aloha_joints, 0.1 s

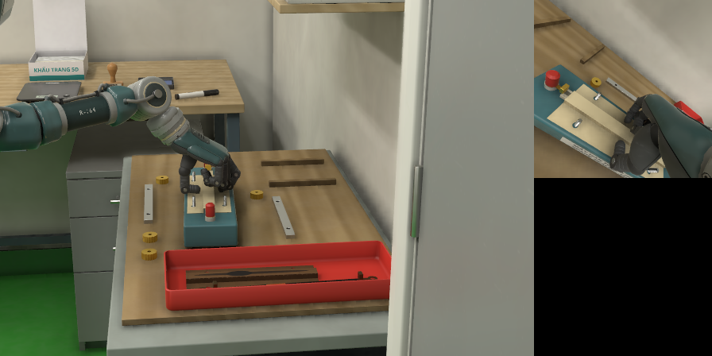R joints 4 45 -25 113 19 -61 40, 480 -219 54, 3 2 -100, 100 -1 3, 19, tips 17 23 106, 17 70 107, 6 43 74, -10 41 66, -21 39 59. Torso joints 792. Base. Camera 415 -1785 623, 10 94 -32, 99 -11 0
[0.063, 0.781, -0.441, 1.964, 0.326, -1.061, 0.692, 0.20, 0.017, 0.023, 0.106, 0.017, 0.070, 0.107, 0.006, 0.043, 0.074, -0.010, 0.041, 0.066, -0.021, 0.039, 0.059, 0.792, 0.000, 0.000, 0.000]

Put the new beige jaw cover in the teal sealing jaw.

[0.065, 0.778, -0.442, 1.961, 0.324, -1.060, 0.692, 0.13, 0.018, 0.027, 0.105, 0.018, 0.066, 0.106, 0.006, 0.044, 0.071, -0.010, 0.040, 0.063, -0.021, 0.039, 0.056, 0.792, 0.000, 0.000, 0.000]
